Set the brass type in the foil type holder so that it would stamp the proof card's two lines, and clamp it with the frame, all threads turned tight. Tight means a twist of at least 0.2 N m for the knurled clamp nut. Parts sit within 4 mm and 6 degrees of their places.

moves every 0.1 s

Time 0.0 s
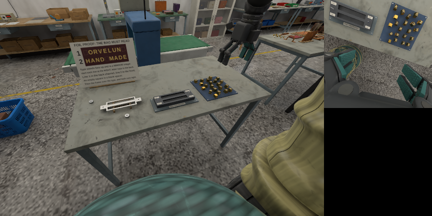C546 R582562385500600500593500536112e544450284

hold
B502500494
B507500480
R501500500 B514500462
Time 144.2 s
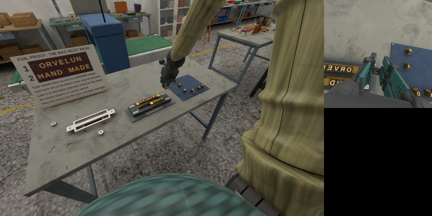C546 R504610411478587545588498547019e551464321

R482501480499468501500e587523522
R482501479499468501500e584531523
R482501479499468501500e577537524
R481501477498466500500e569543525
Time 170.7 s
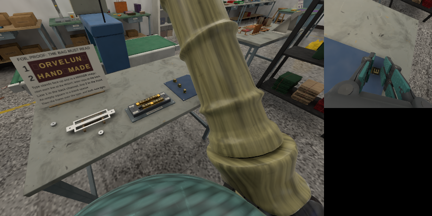C546 R576625435540587530560500420022e507492343

hold
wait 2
R500499500
hold
hold
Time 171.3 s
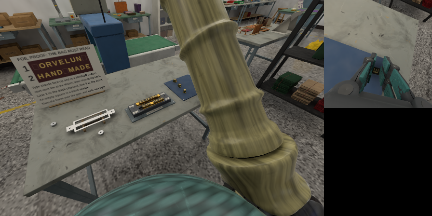C546 R576625435540587530560500420019e507492343

R500491500
R499483499
R496476498500498500500
R492474496499494499500
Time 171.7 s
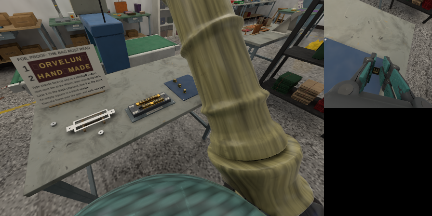C546 R575617434540586531562500421019e507488340

R482476491499486499500
R472480486500478500500
R464487481500471501500
R457494478500466501500
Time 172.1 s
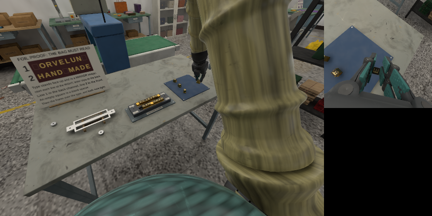C546 R562610428527586543585499448019e515475328

R451499476500462501500
R446500473499459500500
R443499470499455500500
R440500468499453501500
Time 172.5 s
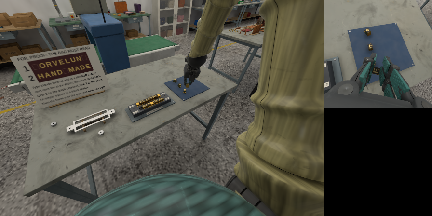C546 R539610416498587550600497508019e540463318

R440500467499453502500
R442500467499454502500
R443500467499454501500
R443500466499454501500e579529520
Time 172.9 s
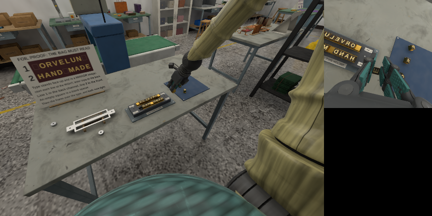C546 R514610401467587537572498569019e573465318

R443500466499454501500e572539528
R442500464498453501500e565550537
R445500465498453501500e552556543
R448500467498456501500e536557546
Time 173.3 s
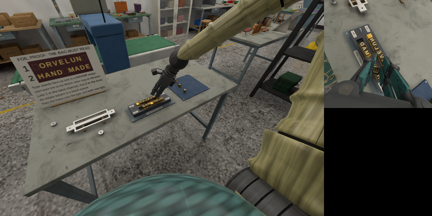C546 R489610386452588506512499599019e596482332

R452501469499459502500e519553546
R457502471499463502500e502545542
R463504474498467501500e491538537
R469506478498472501500e484531532
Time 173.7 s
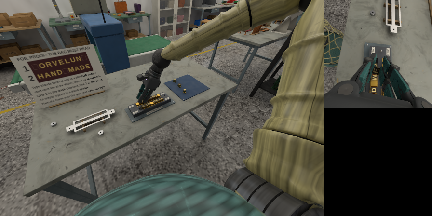C546 R472611374455587480460500592019e597499349

R477507484499480501500e485522524
R487507491499489500500
R495506496
R499502499500499501500
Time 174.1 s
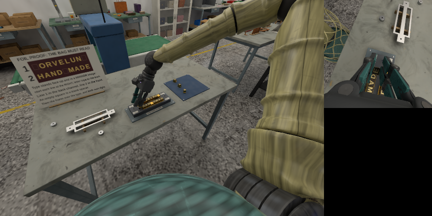C546 R467614371458587473447501585019e592506356

hold
R500500500500500500500
hold
hold
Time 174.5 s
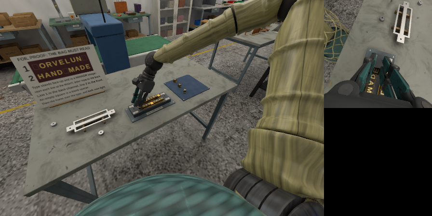C546 R467614371458587473447501585019e593506356

R500501499500500499500
R500502499
R499504499
R500505499
